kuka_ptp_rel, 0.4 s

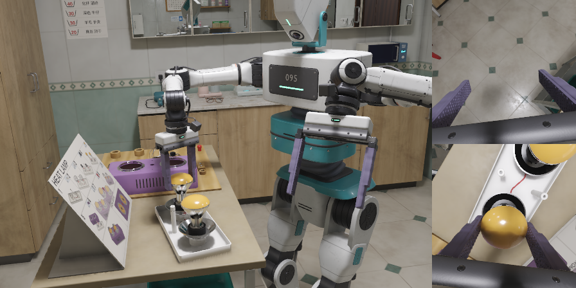R joints 88 33 -92 92 -92 88 -32, 491 -144 130, 0 0 -100, 100 2 0, 79. L joints 93 77 -78 118 -109 88 60, 491 403 269, 47 18 -86, 35 -94 0, 128. Torso joints 387. Base. Camera 1114 874 625, -57 -76 -30, -79 61 -4

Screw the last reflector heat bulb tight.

R: PTP_REL {A1 0.30, A2 -0.10, A3 -0.60, A4 0.03, A5 -0.10, A6 -0.32, A7 47.29}
R: GRIP(72.8)
L: PTP_REL {A1 -0.07, A2 0.02, A3 -0.04, A4 -0.01, A5 -0.05, A6 -0.09, A7 0.01}
